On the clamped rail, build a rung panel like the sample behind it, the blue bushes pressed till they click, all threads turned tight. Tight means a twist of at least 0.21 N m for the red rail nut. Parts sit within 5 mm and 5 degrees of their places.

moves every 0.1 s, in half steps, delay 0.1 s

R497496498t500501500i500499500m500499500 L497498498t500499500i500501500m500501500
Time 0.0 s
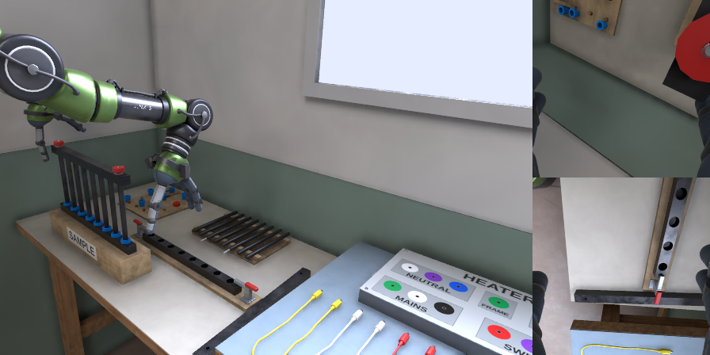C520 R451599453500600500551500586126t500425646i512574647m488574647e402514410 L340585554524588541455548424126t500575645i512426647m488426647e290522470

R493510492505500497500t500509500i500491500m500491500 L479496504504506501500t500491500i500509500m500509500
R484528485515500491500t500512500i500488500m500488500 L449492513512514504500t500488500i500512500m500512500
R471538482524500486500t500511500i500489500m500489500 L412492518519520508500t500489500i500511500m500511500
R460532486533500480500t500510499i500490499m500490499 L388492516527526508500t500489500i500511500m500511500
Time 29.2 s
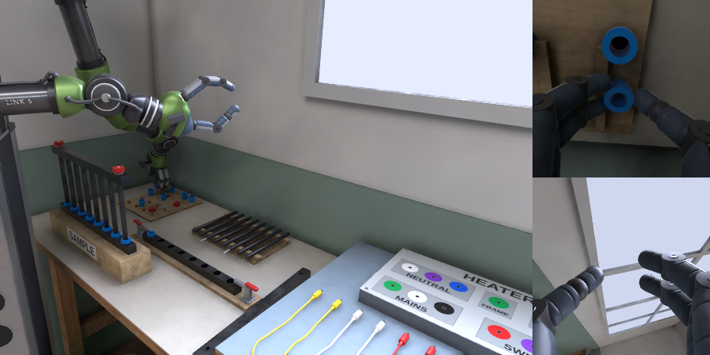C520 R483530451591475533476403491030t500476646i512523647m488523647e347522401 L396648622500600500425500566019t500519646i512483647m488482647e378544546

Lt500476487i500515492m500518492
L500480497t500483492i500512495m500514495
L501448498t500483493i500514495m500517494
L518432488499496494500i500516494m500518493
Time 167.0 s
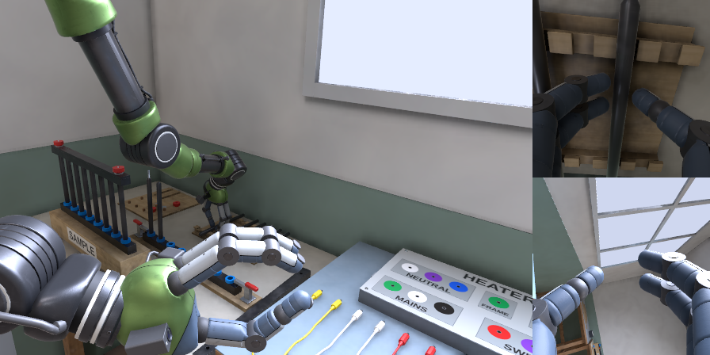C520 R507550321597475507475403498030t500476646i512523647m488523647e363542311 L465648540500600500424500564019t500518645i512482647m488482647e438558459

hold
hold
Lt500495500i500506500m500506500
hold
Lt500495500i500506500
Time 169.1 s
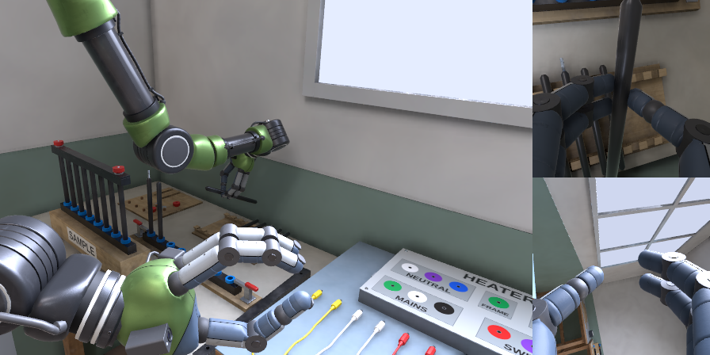C520 R507550321597475507475403498030t500476646i512523647m488523647e363542311 L474610520453588489447481582008t500512644i512488646m488488646e447558453

L475478449487520538500
L463492455488520536500
L454504463488522536500
L449510470486522535500
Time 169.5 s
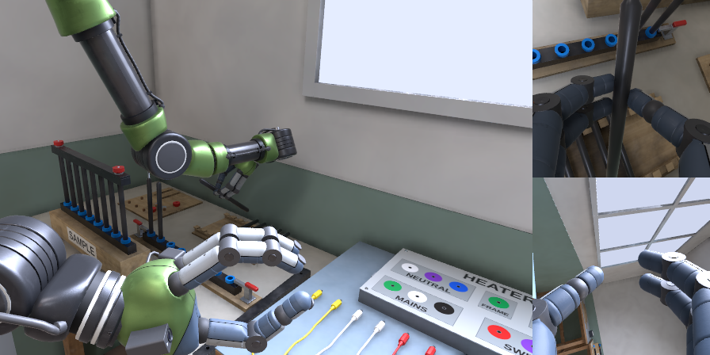C520 R507550321597475507475403498030t500476646i512523647m488523647e363542311 L469606511433574490462478590008t500512644i512488646m488488646e447559448

L448512474486522535500
L448508474486522535500
L450506474488522536500
L453504477488522536500
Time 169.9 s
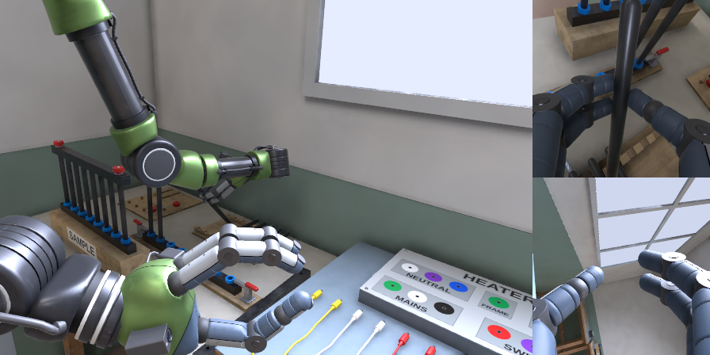C520 R507550321597475507475403498030t500476646i512523647m488523647e363542311 L460607507417556495480480596008t500512644i512488646m488488646e442562443

L452502479488520536500
L454500480488520536500
L458498481488520536500
L460496480487520538500
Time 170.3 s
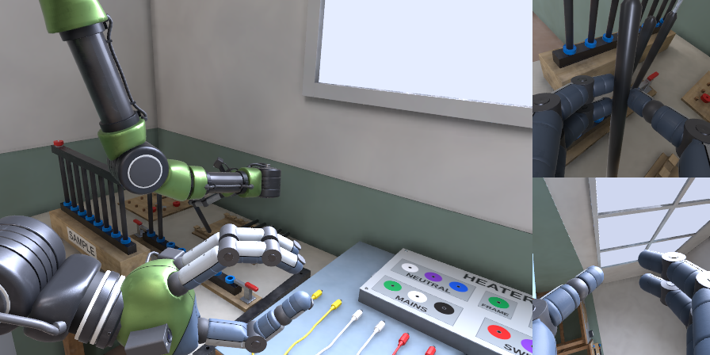C520 R507550321597475507475403498030t500476646i512523647m488523647e363542311 L451607503407536503497485599008t500512644i512488646m488488646e437564438

L462494483489520538500
L463492483489520538500
L467492484490520537500
L469502487489516532500
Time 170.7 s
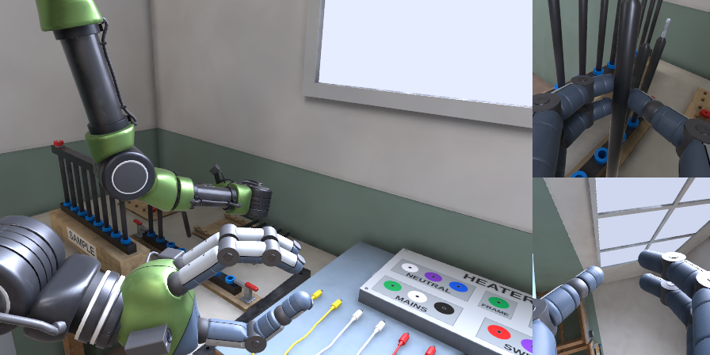C520 R507550321597475507475403498030t500476646i512523647m488523647e363542311 L445606501402513513512493599008t500512644i512488646m488488646e431565434

L469518491492510523500
L476524496495506513500
L485518499
hold
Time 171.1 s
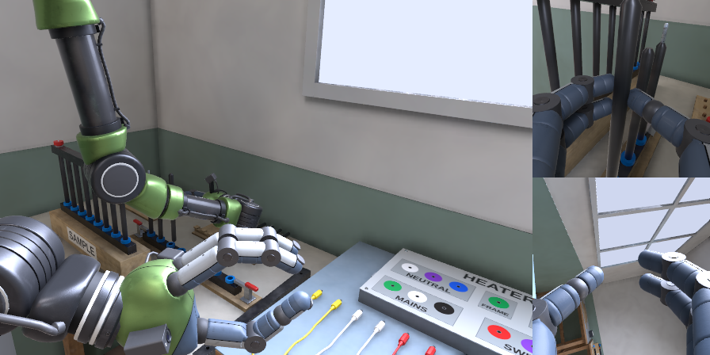C520 R507550321596475507475403498030t500476646i512523647m488523647e363542311 L440608500402501519519500598007t500512644i512488646m488488646e428566431

Lt500480490m500520490
hold
hold
L498498499
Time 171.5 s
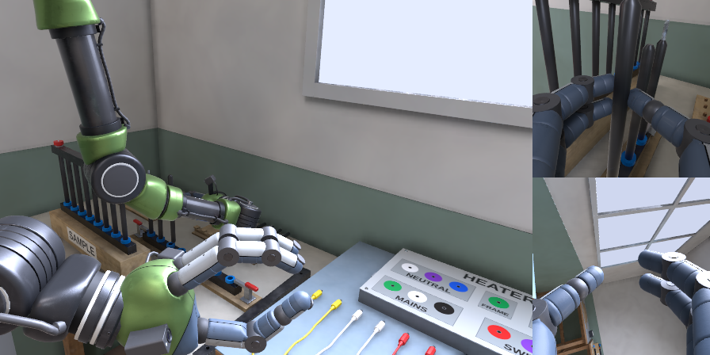C520 R507550321597475507475403498030t500476646i512523647m488523647e363542311 L439609500402501519519500598007t500512644i512488646m488488646e428566431

L493498502502500501500
L489500502
L487502502502500501500
L491506501502500501500
L494508500
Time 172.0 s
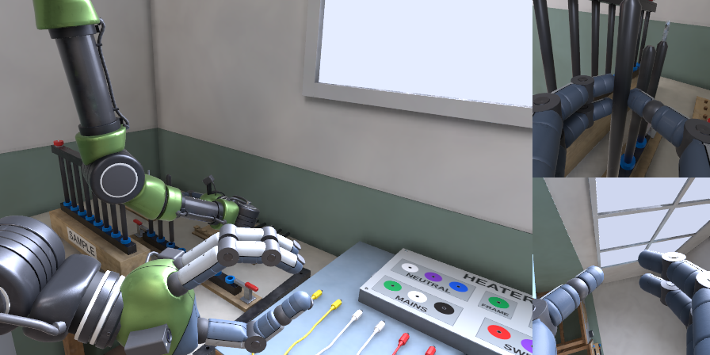C520 R507550321597475507475403498030t500476646i512523647m488523647e363542311 L438609500402500519519499598007t500512644i512488646m488488646e427566431

L498512499
L500512500
L500512500
L500512500
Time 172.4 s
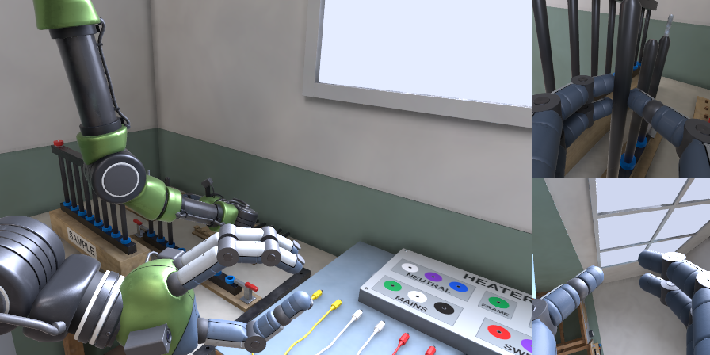C520 R507550321597475507475403498030t500476646i512523647m488523647e363542311 L437611500402500519519499598007t500512644i512488646m488488646e428566432

L499514497
L499514497
L498512499
L498512499
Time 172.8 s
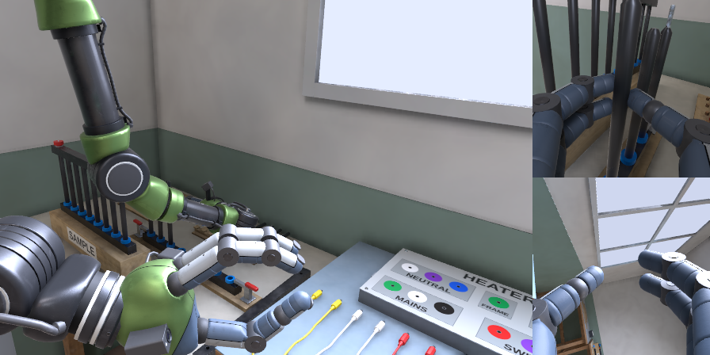C520 R507550321597475507475403498030t500476646i512523647m488523647e363542311 L437614500402500519519499598007t500512644i512488646m488488646e429566433

L500512500
L500514500
L500512500
L498512499
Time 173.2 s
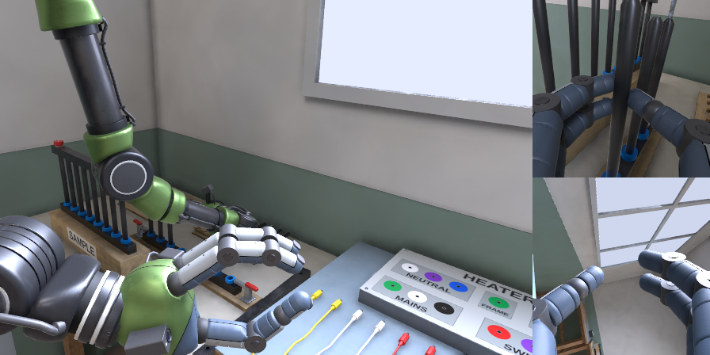C520 R507550321597475507475403498030t500476646i512523647m488523647e363542311 L437616500402500519519499598007t500512644i512488646m488488646e431565434

L499508497
hold
hold
hold
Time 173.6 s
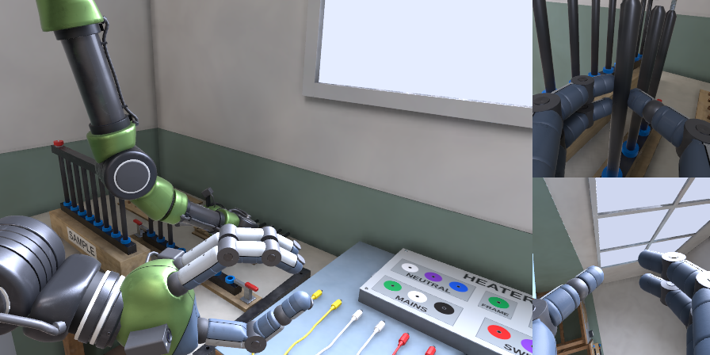C520 R507550321597475507475403498030t500476646i512523647m488523647e363542311 L437618500402500519519499598007t500512644i512488646m488488646e432565435

L500500500t500489495i500511495m500511495
L502500501t500499500i500501500m500501500
L503498499t500501500i500499500m500499500
L507498498t500502500i500497500m500498500
L530494493
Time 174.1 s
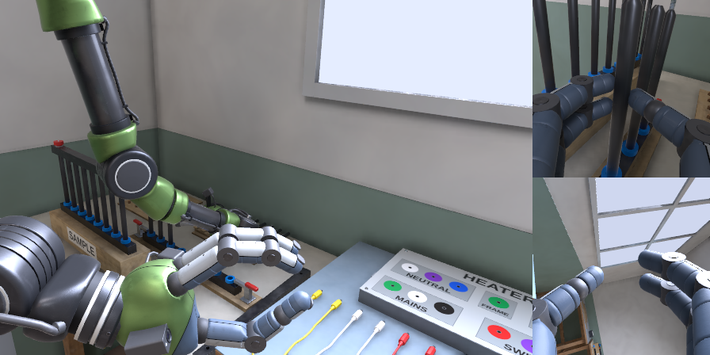C520 R507550321597475507475403498030t500476646i512523647m488523647e363542311 L438618500402500519519499598011t500514644i512487647m488486647e433565435

L553492493501498496500
L564496499505492485500i500498500m500498500
L560502510509486474500t500502501
L546508520512482466500m500498500
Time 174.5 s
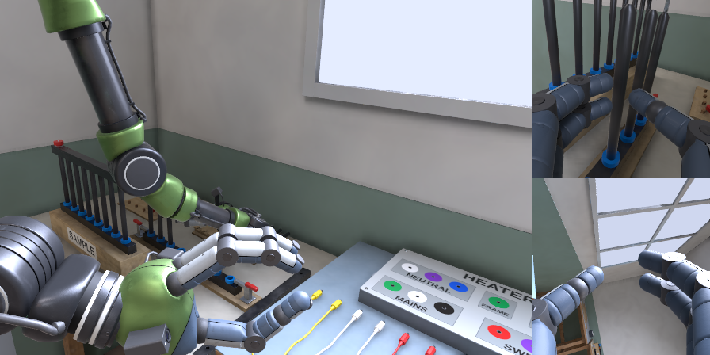C520 R507550321596475507475403498030t500476646i512523647m488523647e363542311 L445617499402502518518497598013t500515644i512484646m488485646e438564437

L534510524512480464500t500503501i500499500
L525512526513480462500m500499500
L522512527513480462500
L521512526513480462500
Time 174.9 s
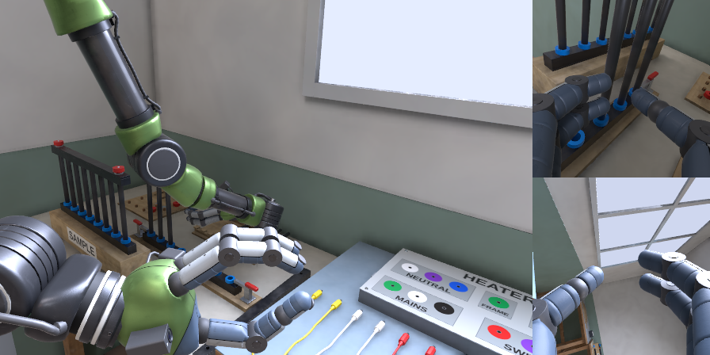C520 R507550321597475507475403498030t500476646i512523647m488523647e363542311 L453620503403522507505487599018t500518645i512483646m488483646e446561443

L522512527513480462500
L523512525513482462500
L523512525513482462500
L521512524513482462500
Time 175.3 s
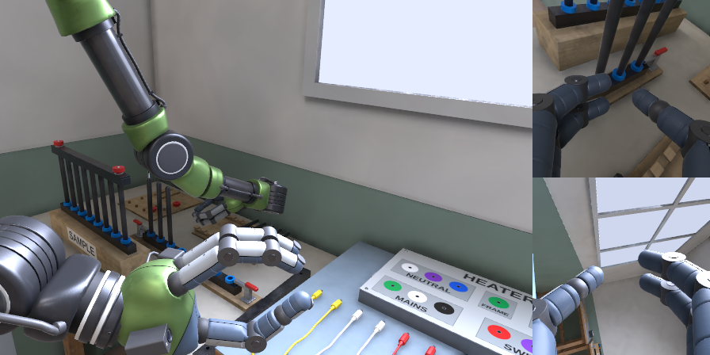C520 R507550321597475507475403498030t500476646i512523647m488523647e363542311 L457623508410544498488480597018t500518645i512483646m488483646e448559447

L521512526512480464500
L521512524512480464500
L521512524513480462500
L521512524513482462500
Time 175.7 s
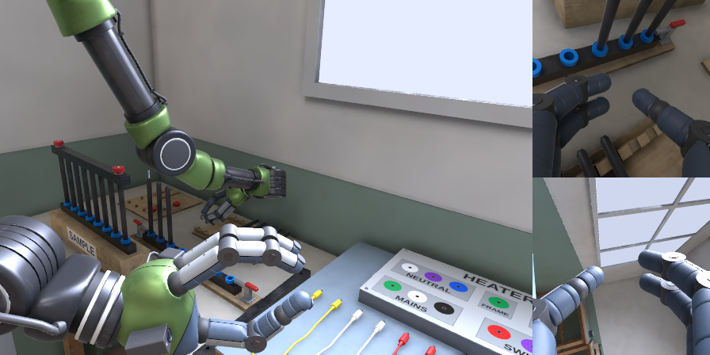C520 R507550321597475507475403498030t500476646i512523647m488523647e363542311 L462626512423564493472477593018t500518645i512483646m488483646e449558450

L519512524513482462500
L519514524513482462500
L519514524513480462500
L521514524513480462500
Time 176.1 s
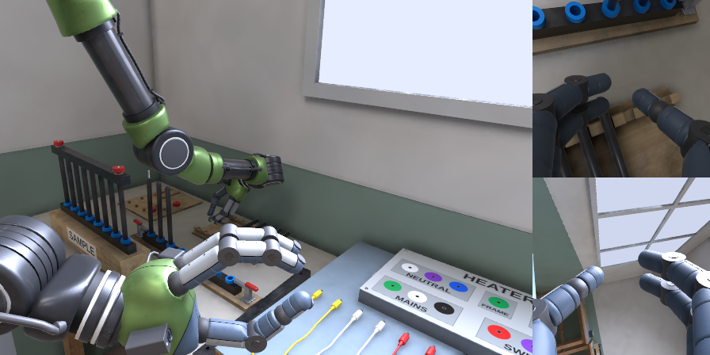C520 R507550321597475507475403498030t500476646i512523647m488523647e363542311 L466629517442581491456478587018t500518645i512483646m488483646e447558452

L519514524512480464500
L519514524513482462500
L519514524513482462500
L520514522513482462500
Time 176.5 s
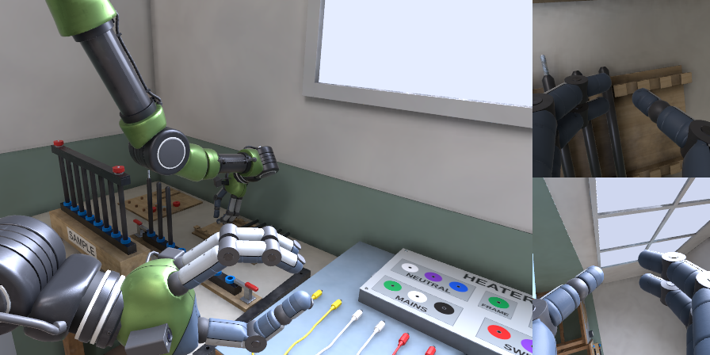C520 R507550321597475507475403498030t500476646i512523647m488523647e363542311 L470632522463593491441484579018t500518645i512483646m488483646e444559453

L520512522513480462500
L520514522512480464500
L518518521512482464500
L514534515509486474500
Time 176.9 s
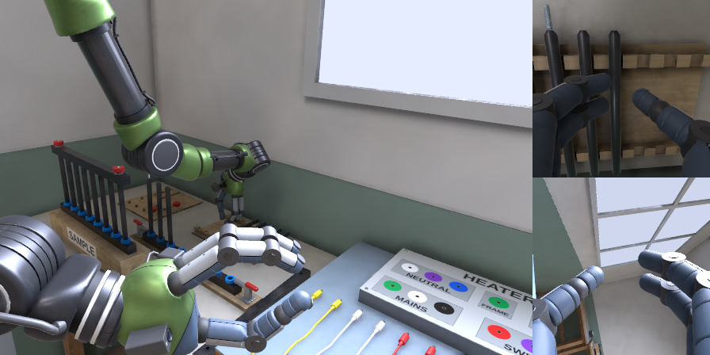C520 R507550321597475507475403498030t500476646i512523647m488523647e363542311 L475635526486599496429493570018t500518645i512483646m488483646e441560452

L507544509507490481500
L505534504
L502516501
hold
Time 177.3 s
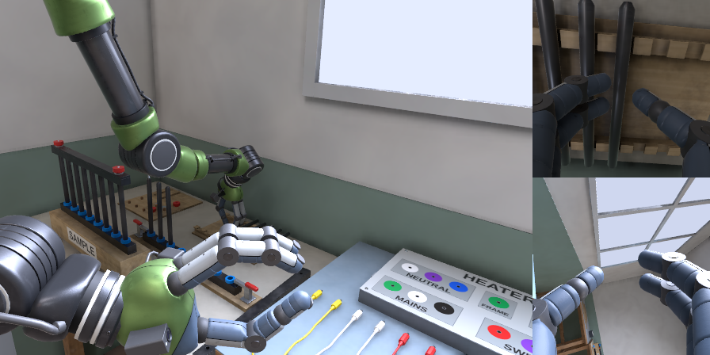C520 R507550321597475507475403498030t500476646i512523647m488523647e363542311 L477642529500600500424500565018t500518645i512483646m488483646e440560453

hold
hold
L497514497
L497528497
L499534497
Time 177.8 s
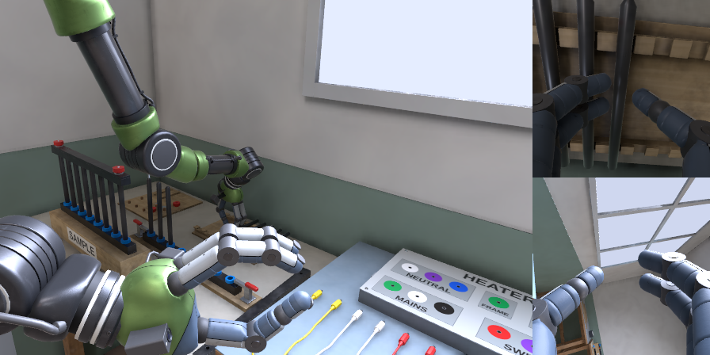C520 R507550321597475507475403498030t500476646i512523647m488523647e363542311 L477643529500600500424500565018t500518645i512483646m488483646e440560453

L499530497
L499518497
L499508497500500500500
Li500498501m500498501
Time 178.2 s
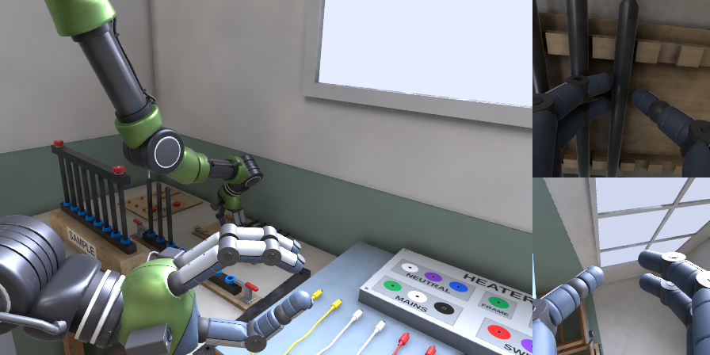C520 R507550321597475507475403498030t500476646i512523647m488523647e363542311 L477648529500600500424500565017t500518645i512484646m488484646e441559455

hold
Li500497501m500497501
Lt500497500i500502501m500502501
Lt500496501i500503501m500503501
Lt500496500i500504500m500504500
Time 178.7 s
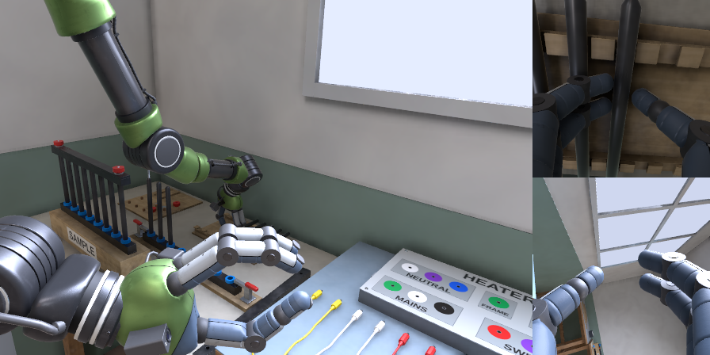C520 R507550321596475507475403498030t500476646i512523647m488523647e363542311 L477648529500600500424500565014t500517645i512486646m488486646e441559455

Lt500498500i500499500m500500501
Lt500491496i500506497m500506497
Lt500482491i500513494m500513494
L499494497t500477488i500517492m500518491
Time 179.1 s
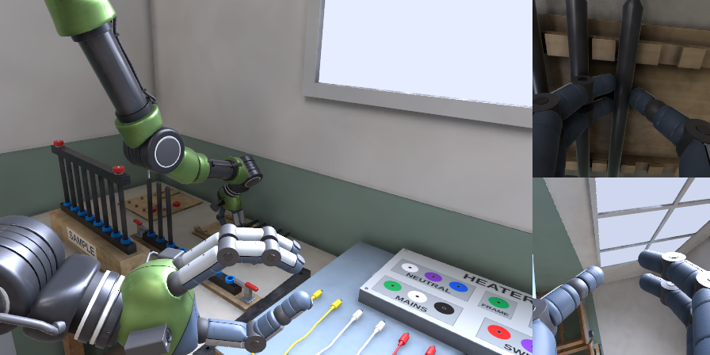C520 R507550321597475507475403498030t500476646i512523647m488523647e363542311 L477649528500600500424500565010t500514645i512488646m488488646e441559455

L499466497499500502500t500478488i500518492m500518491
L499436496499502504500i500519492m500519491
L498426482497510514500
L495434466493518525500t500479489
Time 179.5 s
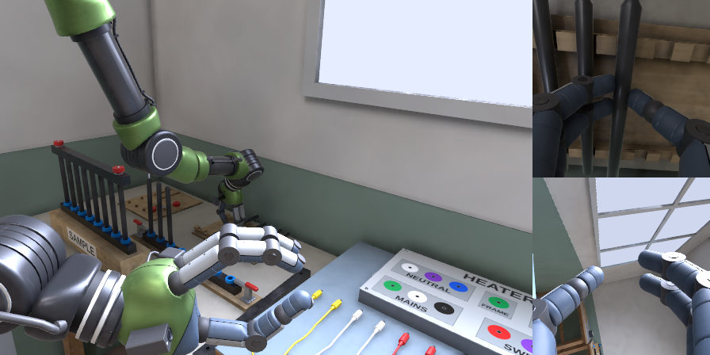C520 R507550321597475507475403498030t500476646i512523647m488523647e363542311 L477642528499600499424499565008t500513644i512488646m488488646e440560453

L492448457492522535500
L492454455491522537500
L493458453491522539500
L493456453491522539500
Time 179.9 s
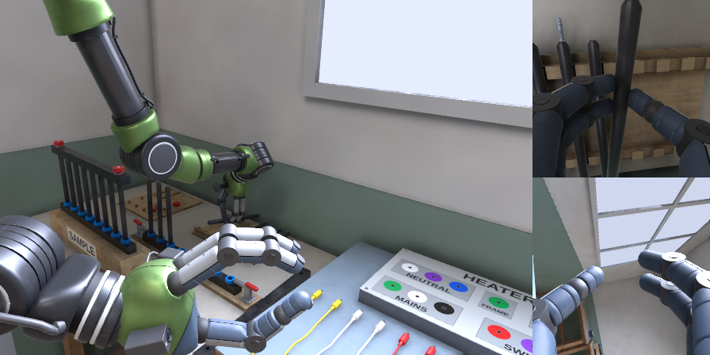C520 R507550321597475507475403498030t500476646i512523647m488523647e363542311 L476632521478597496435488575008t500513644i512488646m488488646e441561449

L492454451490520541500
L490452450490520541500
L489452447491520539500
L486454449491520539500
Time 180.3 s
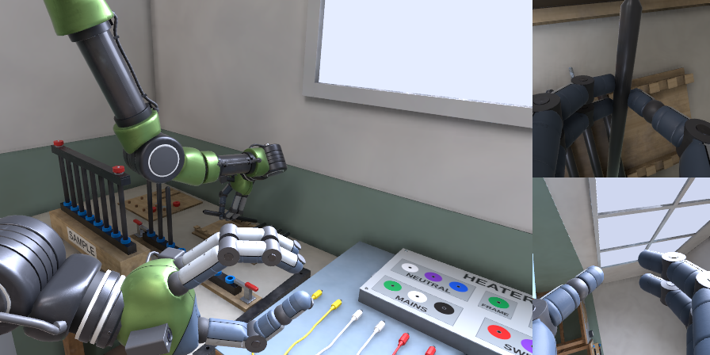C520 R507550321597475507475403498030t500476646i512523647m488523647e363542311 L474624512453588495450478584008t500513644i512488646m488488646e443561447

L483458450491520539500
L483462452491520539500
L480466455489522538500
L474472457489522538500
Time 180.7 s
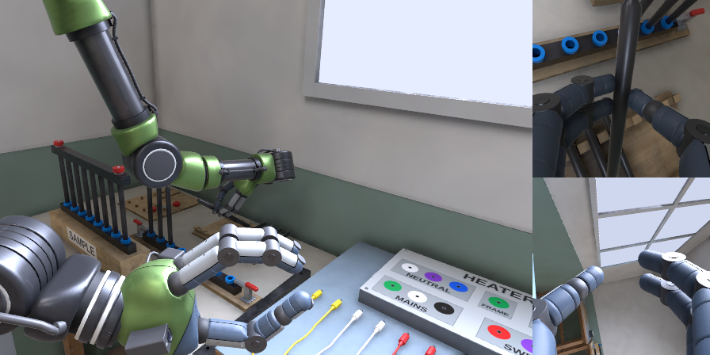C520 R507550321597475507475403498030t500476646i512523647m488523647e363542311 L470616503433574498467473591008t500513644i512488646m488488646e443562442

L471476460489522538500
L470480464489522538500
L468486470487524538500
L466490476488524536500
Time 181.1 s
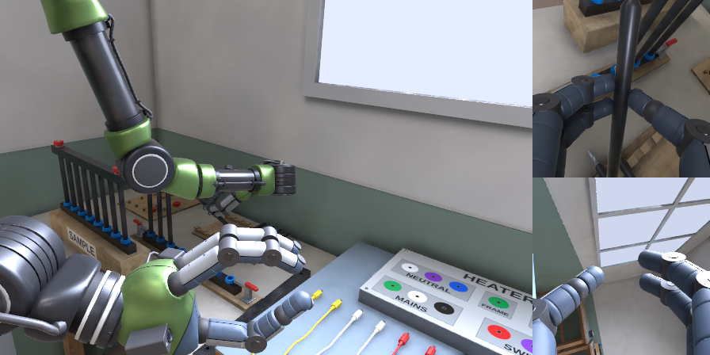C520 R507550321597475507475403498030t500476646i512523647m488523647e363542311 L465612497417556504487474596008t500513644i512488646m488488646e441563438

L465492479488524536500
L464492481490524537500
L466490482490524537500
L467490484490524537500
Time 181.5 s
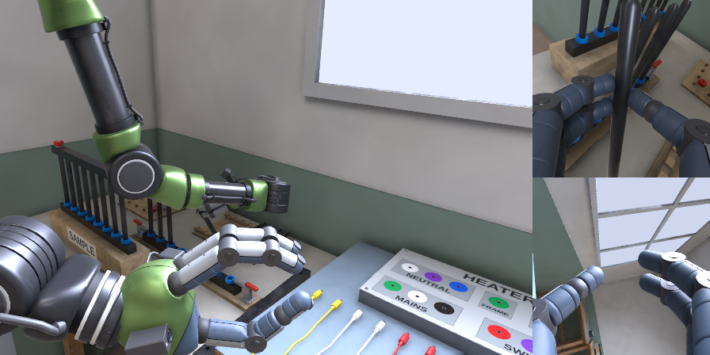C520 R507550321597475507475403498030t500476646i512523647m488523647e363542311 L459610493408537514508481598008t500513644i512488646m488488646e436565434

L471488486489524538500t500480490i500520491m500520491
L473488486489524538500
L475486487491522539500
L476488490491520537500
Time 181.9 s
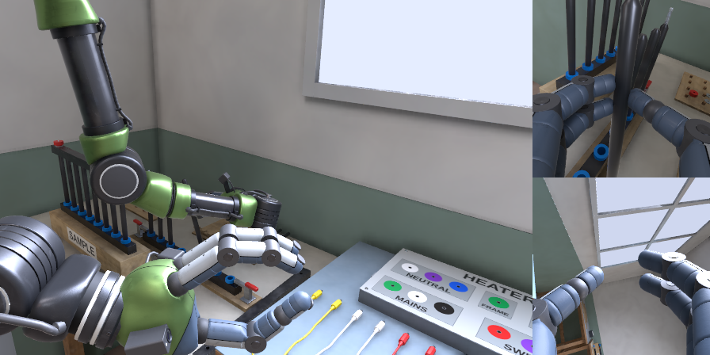C520 R507550321597475507475403498030t500476646i512523647m488523647e363542311 L454607491405515527526492596007t500513644i512488646m488488646e430566430

L477504494495516528500
L475520498495512520500
L483520500499506510500
hold
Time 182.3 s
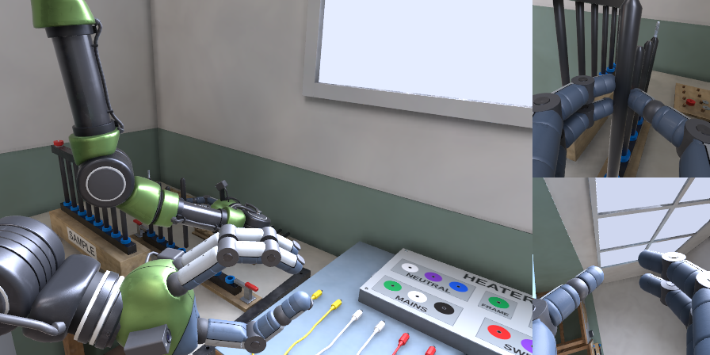C520 R507550321597475507475403498030t500476646i512523647m488523647e363542311 L450608490407500536536500593007t500513644i512488646m488488646e425566428

hold
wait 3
L499500502
hold
hold
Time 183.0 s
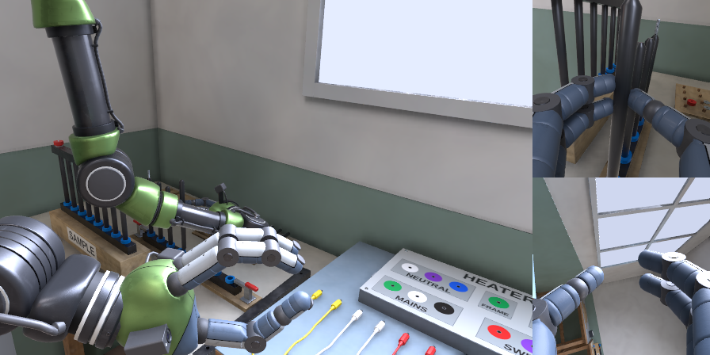C520 R507550321597475507475403498030t500476646i512523647m488523647e363542311 L449609491407500536536501593007t500513644i512488646m488488646e425566428

hold
L498500499
L496500501
L490500503
L486500504501500498500
L486500504
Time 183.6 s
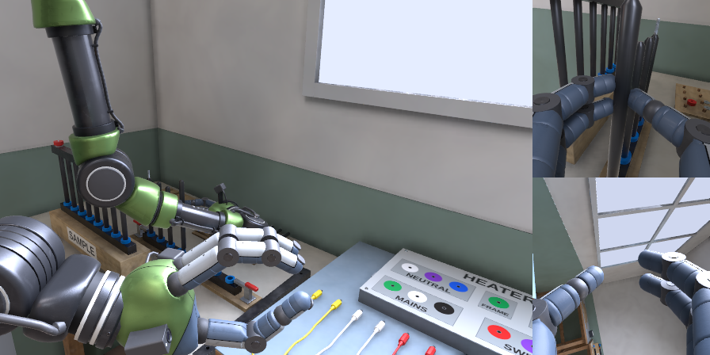C520 R507550321597475507475403498030t500476646i512523647m488523647e363542311 L449609491407500536536501593007t500513644i512488646m488488646e425566428

L486502504
L491504501
L496510501t500480491m500520490
L500512500
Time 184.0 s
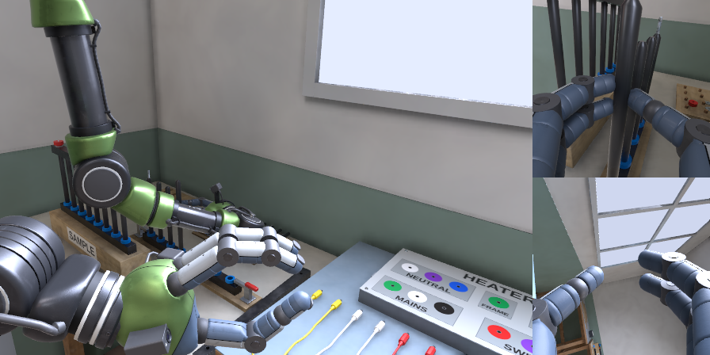C520 R507550321596475507475403498030t500476646i512523647m488523647e363542311 L446610492407500536536500593007t500513644i512488646m488488646e423567427

L500512500
L500512500
L498512499
L498514499
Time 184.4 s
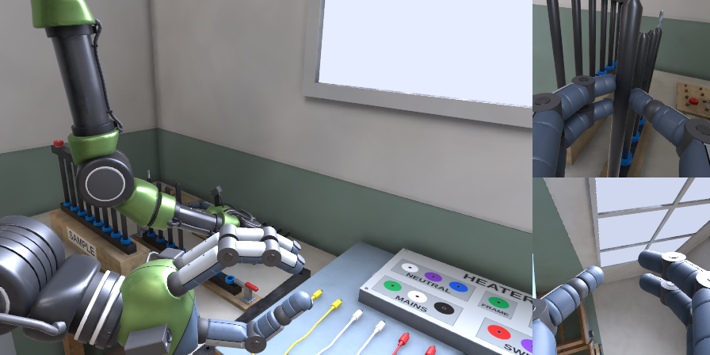C520 R507550321597475507475403498030t500476646i512523647m488523647e363542311 L446612492407500536536500593008t500513644i512489646m488488646e424566428

L498514499
L500512500
L500512500
L500512500
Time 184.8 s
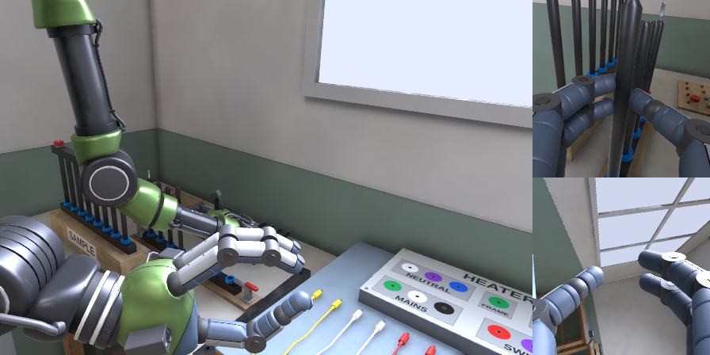C520 R507550321597475507475403498030t500476646i512523647m488523647e363542311 L446615492407500536536500593008t500513644i512489646m488489646e426566428

L499514497
L499512497
L498512499
hold
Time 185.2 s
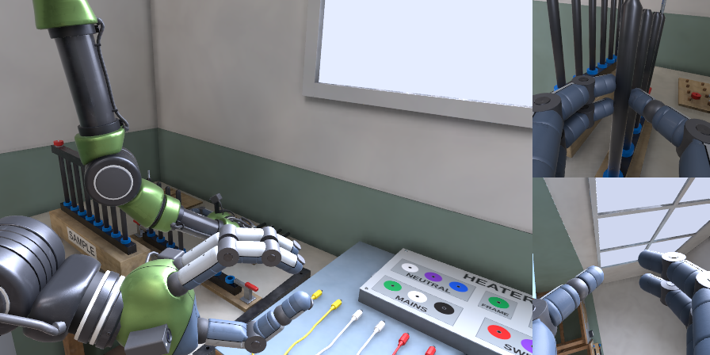C520 R507550321597475507475403498030t500476646i512523647m488523647e363542311 L446617492407500536536500593008t500513644i512489646m488489646e428566429

hold
hold
L501502498t500485494i500514494m500514494
L503502499t500496498i500504498m500504498
